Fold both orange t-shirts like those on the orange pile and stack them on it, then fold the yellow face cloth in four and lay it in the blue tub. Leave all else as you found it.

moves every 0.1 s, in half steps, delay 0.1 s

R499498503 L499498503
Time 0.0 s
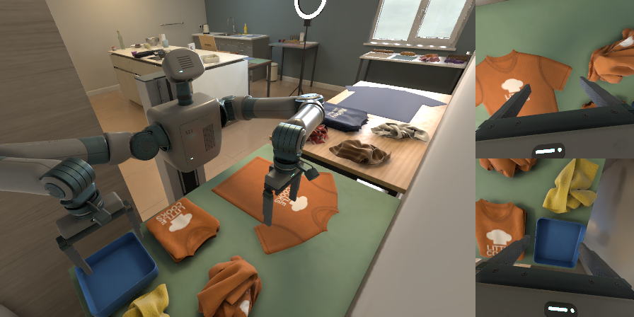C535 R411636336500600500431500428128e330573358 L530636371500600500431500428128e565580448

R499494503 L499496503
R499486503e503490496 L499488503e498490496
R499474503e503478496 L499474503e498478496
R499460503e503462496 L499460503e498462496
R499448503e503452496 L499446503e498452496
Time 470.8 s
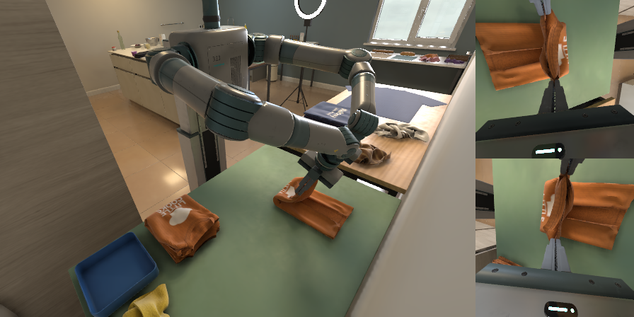C535 R552642397473593526569538438002e496543357 L580642428472592526431462561003e616551489

R540522464498500496500e528524521 L540520464
R539528463e530526525 L540526464495500496500
R538530465495500496500 L538532465
R538532465 L538534465
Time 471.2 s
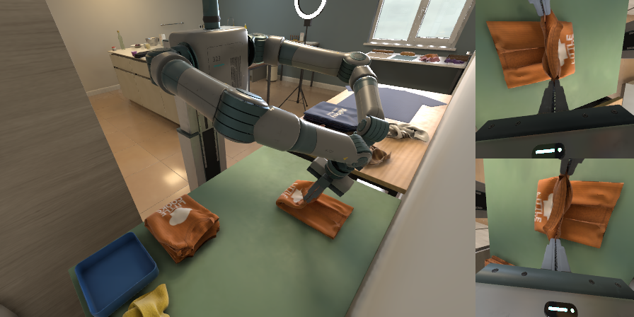C535 R559645391474593526569537438002e499546360 L586645422473593525430463562003e614553485

R536536466495500496500 L537536468497500495500
R535538469 L535536469
R533538468495500496500 L534538470495500496500
R532540471495500496500 L532540471495500496500
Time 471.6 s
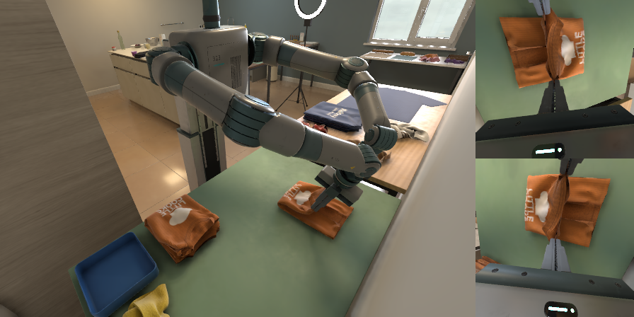C535 R565651386475594524570535438002e504551364 L593651416475594524430465562003e611557481

R532540471494500494500 L532542471494500494500
R531542474494500494500 L531542474494500494500
R530542472494500494500 L530542472493500492500
R526536477494500494500 L528536476
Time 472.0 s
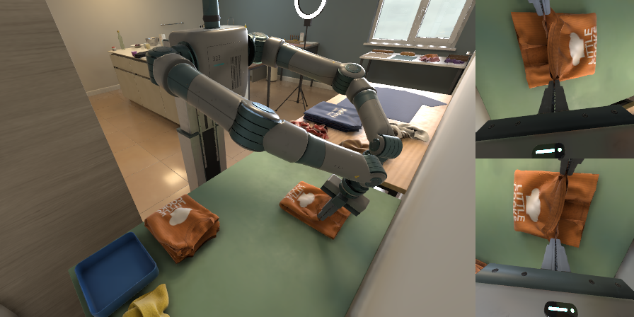C535 R571658381477595522571531437002e507557369 L598658412477595522429468563003e607562477

R519530480494500494500 L522530481494500494500
R511516487 L512516489
R504508495496500497500 Le492502486
Re511502512 L500500500
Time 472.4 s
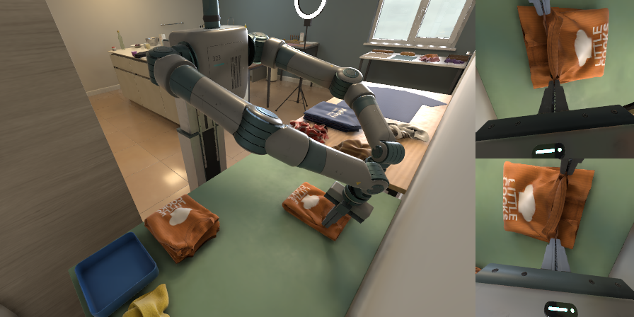C535 R574663378480596520572528436002e510562372 L601663408479596519428471563003e604565474

hold
hold
hold
hold
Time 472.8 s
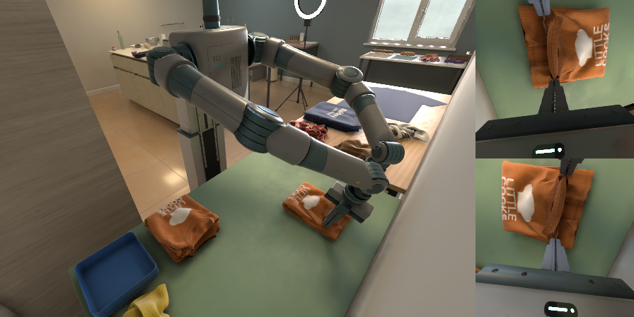C535 R574663378480596519572528436002e511561373 L602663408479596519428472564003e604564473

R499498498 L500500500499500498500
R500500496499500498500 L504502498
R501504493 L507504496498500496500
R502506492498498496500 L511506494497500495500
R504508491 L510508492
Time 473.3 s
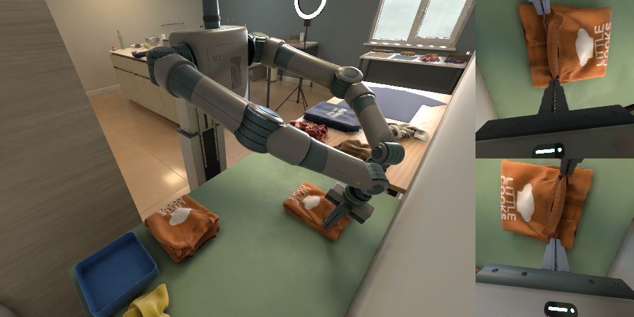C535 R575663377481596519572527436002e511561373 L602664408480596519428473564003e604564473

R507510492496500497500 L510510492497500495500
R505510493496500497500 L506510494
R504508495496500497500 L504508495
hold
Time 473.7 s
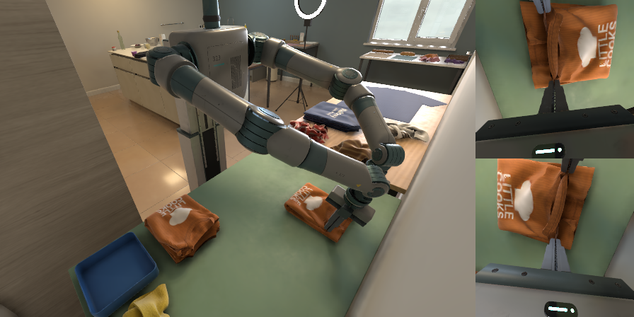C535 R576665375482597517572525436002e511563374 L604666406482597517427475564003e603565472

L500500500499500498500
hold
hold
hold
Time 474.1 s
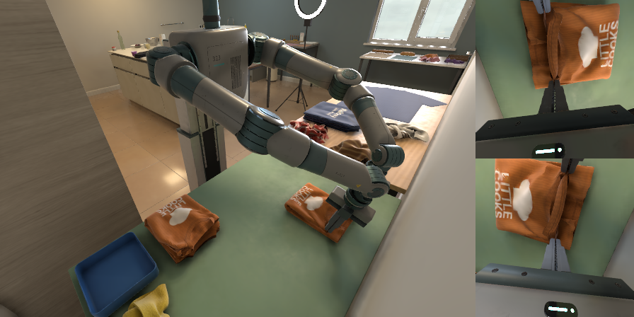C535 R576666375482597517573524436002e511563375 L604666406483597517427476564003e603566472

hold
hold
hold
R496496502
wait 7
R496498502500500500512 L499496503500500500511
R498498501
L501496502
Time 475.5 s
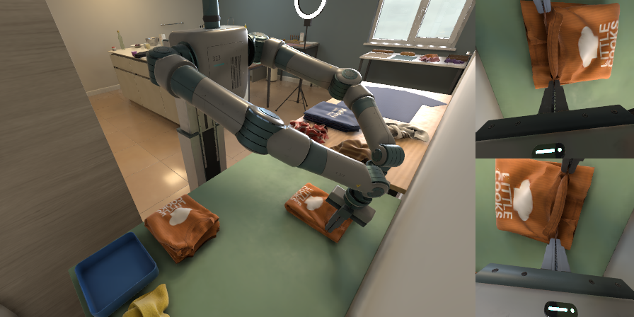C535 R576666375482597517573524436002e511563374 L604666406483597517427476564008e603566472

R500496500 L500496500498502501500
R500496500 L500496500
R500496500499500498500 L500496500
R500498500 L500498500500500500500
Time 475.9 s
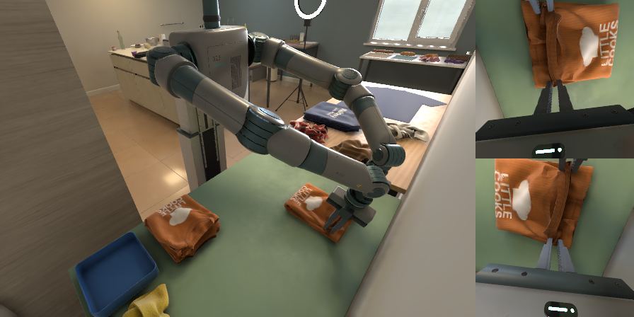C535 R577666375482597517573525436014e512563375 L605666406483597517428476565014e603565472

hold
hold
hold
hold
